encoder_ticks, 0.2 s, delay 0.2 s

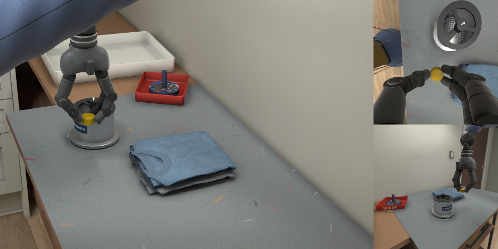R joints 136 43 -123 133 -69 23 -163, 564 -219 135, 1 0 -100, 92 -38 1, 22, tips 0 -23 176, 15 21 178, -15 22 178. Torso joints 514. Camera -199 -1181 776, 67 57 -48, 67 -74 5
3590,2539,651,3558,1263,2312,195,22,0,-23,176,15,21,178,-15,22,178,514

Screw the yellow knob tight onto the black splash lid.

3574,2451,674,3451,1267,2357,167,7,0,-15,173,15,14,176,-15,16,176,514
